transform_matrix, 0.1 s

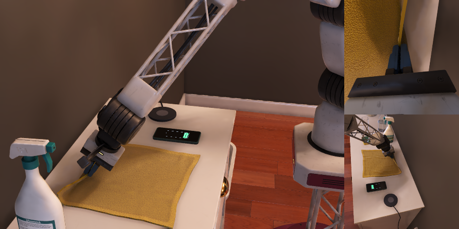R 753 603 35, 51 -2 -86, 86 -4 51, 3. Camera 327 1527 729, 19 -86 -47, -98 -21 0
matrix: 0.042 0.858 0.511 0.753 0.999 -0.036 -0.022 0.603 -0.001 0.512 -0.859 0.035; gripper: 0.003

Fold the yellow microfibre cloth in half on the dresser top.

matrix: 0.042 0.841 0.540 0.716 0.999 -0.037 -0.020 0.605 0.004 0.540 -0.842 0.036; gripper: 0.000
